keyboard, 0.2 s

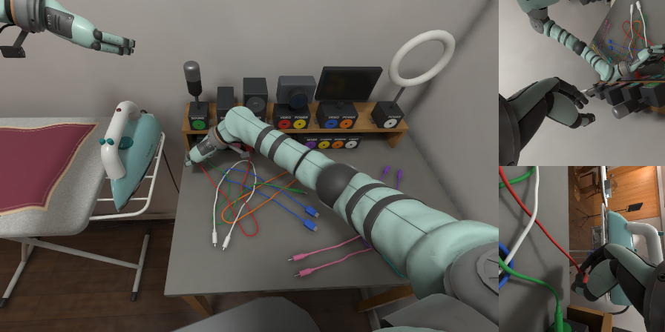R -144 562 451, -37 86 36, -78 -7 -62, 0, tips 15 30 90, 16 46 91, 5 37 57. L -236 225 463, 45 53 72, -85 0 53, 20, tips 13 -23 105, 18 -55 105, 4 -56 105. Base. Head -19 46. Camera 606, 3 79 61, 100 -3 0

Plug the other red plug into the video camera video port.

R> d22 r15 w3 e3 l1
